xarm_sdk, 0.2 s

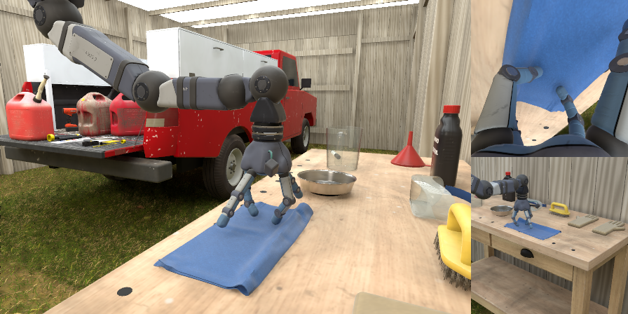R 557 17 119, -1 0 -100, -94 33 1, 39, tips 0 -27 147, 115 0 129, 0 28 147, -115 0 129. Base. Camera 770 -535 347, -44 88 -19, 89 45 1
arm.set_servo_cartesian([557.4, 17.2, 118.9, 179.6, 0.1, -109.1])
arm.set_gripper_position(219)
arm.move_thumb(0.0, -26.6, 146.5)
arm.move_index(114.9, 0.0, 128.7)
arm.move_middle(0.1, 28.2, 146.6)
arm.move_ring(-114.9, 0.0, 128.7)
base.move(0.0, 0.0, 0.0)

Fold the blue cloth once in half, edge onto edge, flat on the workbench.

arm.set_servo_cartesian([563.2, 18.4, 124.9, 180.1, 0.1, -110.1])
arm.set_gripper_position(227)
arm.move_thumb(0.0, -28.5, 147.4)
arm.move_index(115.3, 0.0, 128.2)
arm.move_middle(0.0, 27.5, 146.9)
arm.move_ring(-115.3, 0.0, 128.2)
base.move(0.0, -0.1, 0.0)
